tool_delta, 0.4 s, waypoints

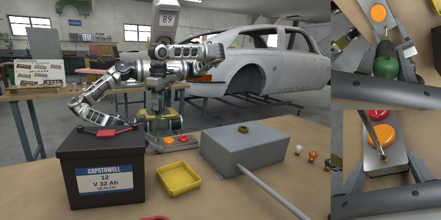R -26 398 661, 80 54 25, 30 0 -95, 71. L -24 220 663, 1 100 0, -42 0 -91, 34. Base. Camera 426, 1 34 94, 100 -2 0

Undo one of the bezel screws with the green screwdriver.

R500500500500500500489 L500500495500500523468 B500500500
